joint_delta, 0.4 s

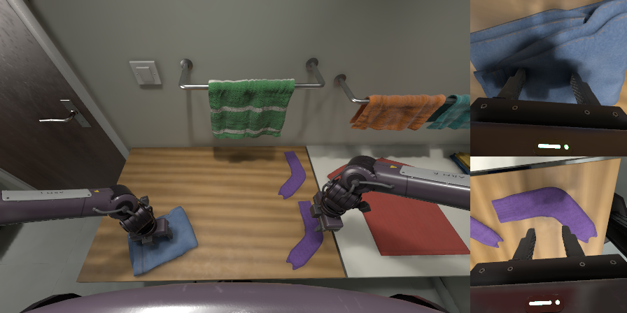R joints 79 64 -113 113 -61 -17 45, 358 -281 892, 0 0 -100, -100 0 0, 42. L joints 73 59 -124 106 -43 -21 -38, 327 281 808, 0 0 -100, 20 -98 0, 72. Torso joints 850. Base. Head 0 52. Camera 129 -1 1554, 61 0 -79, 0 -100 0

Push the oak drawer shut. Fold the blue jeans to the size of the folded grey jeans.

R499498500499501500500500 L488515507495507501314501 B500500500 E500500
